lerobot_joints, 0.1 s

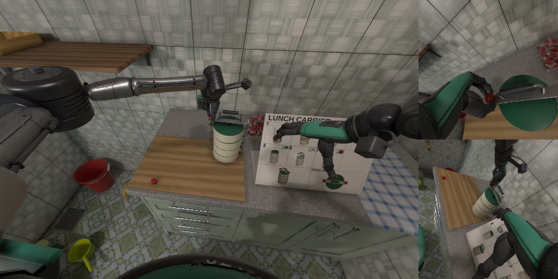R joints 140 80 -141 133 -91 47 -172, 377 -198 1182, 0 0 -100, 73 68 0, 96, tips 15 -33 109, 21 126 110, 3 127 111, -13 127 108, -30 122 87. L joints 89 26 -96 86 51 -78 86, 582 73 1142, 3 -1 -100, -94 -33 -3, 18, tips 15 -31 124, 23 -64 125, 6 -64 126, -10 -41 57, -22 -41 52. Torso joints 448. Base. Head 8 45. Camera 81 12 1510, 70 10 -71, 14 -99 0
{"right_j1.pos": 139.6, "right_j2.pos": 80.1, "right_j3.pos": -140.7, "right_j4.pos": 132.6, "right_j5.pos": -90.5, "right_j6.pos": 47.0, "right_j7.pos": -172.1, "right_grip.pos": 100, "right_thumb_x.pos": 15.0, "right_thumb_y.pos": -33.2, "right_thumb_z.pos": 109.2, "right_index_x.pos": 20.8, "right_index_y.pos": 126.0, "right_index_z.pos": 110.4, "right_middle_x.pos": 3.5, "right_middle_y.pos": 126.7, "right_middle_z.pos": 111.4, "right_ring_x.pos": -12.7, "right_ring_y.pos": 127.3, "right_ring_z.pos": 107.7, "right_little_x.pos": -29.8, "right_little_y.pos": 122.3, "right_little_z.pos": 86.8, "left_j1.pos": 89.4, "left_j2.pos": 26.0, "left_j3.pos": -95.6, "left_j4.pos": 86.3, "left_j5.pos": 51.3, "left_j6.pos": -78.2, "left_j7.pos": 86.2, "left_grip.pos": 19, "left_thumb_x.pos": 15.4, "left_thumb_y.pos": -30.9, "left_thumb_z.pos": 124.2, "left_index_x.pos": 23.4, "left_index_y.pos": -63.9, "left_index_z.pos": 125.2, "left_middle_x.pos": 6.0, "left_middle_y.pos": -64.2, "left_middle_z.pos": 125.7, "left_ring_x.pos": -10.1, "left_ring_y.pos": -40.8, "left_ring_z.pos": 57.4, "left_little_x.pos": -21.5, "left_little_y.pos": -41.0, "left_little_z.pos": 51.8, "t1.pos": 448.2, "forward.pos": 0.0, "left.pos": 0.0, "turn_left.pos": 0.0, "pan.pos": 8.1, "tilt.pos": 44.9}

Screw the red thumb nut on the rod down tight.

{"right_j1.pos": 140.3, "right_j2.pos": 80.4, "right_j3.pos": -140.2, "right_j4.pos": 132.7, "right_j5.pos": -89.7, "right_j6.pos": 47.9, "right_j7.pos": -172.4, "right_grip.pos": 100, "right_thumb_x.pos": 15.4, "right_thumb_y.pos": -32.7, "right_thumb_z.pos": 110.1, "right_index_x.pos": 20.8, "right_index_y.pos": 126.6, "right_index_z.pos": 109.7, "right_middle_x.pos": 3.5, "right_middle_y.pos": 126.8, "right_middle_z.pos": 111.4, "right_ring_x.pos": -12.7, "right_ring_y.pos": 127.3, "right_ring_z.pos": 107.7, "right_little_x.pos": -30.0, "right_little_y.pos": 122.5, "right_little_z.pos": 86.6, "left_j1.pos": 90.8, "left_j2.pos": 30.7, "left_j3.pos": -96.2, "left_j4.pos": 89.6, "left_j5.pos": 54.4, "left_j6.pos": -68.3, "left_j7.pos": 72.5, "left_grip.pos": 3, "left_thumb_x.pos": 15.5, "left_thumb_y.pos": -44.8, "left_thumb_z.pos": 120.2, "left_index_x.pos": 22.4, "left_index_y.pos": -57.9, "left_index_z.pos": 124.3, "left_middle_x.pos": 6.0, "left_middle_y.pos": -56.2, "left_middle_z.pos": 122.7, "left_ring_x.pos": -10.4, "left_ring_y.pos": -41.0, "left_ring_z.pos": 57.3, "left_little_x.pos": -21.2, "left_little_y.pos": -40.9, "left_little_z.pos": 51.7, "t1.pos": 442.1, "forward.pos": 0.0, "left.pos": 0.0, "turn_left.pos": 0.0, "pan.pos": 8.2, "tilt.pos": 44.9}
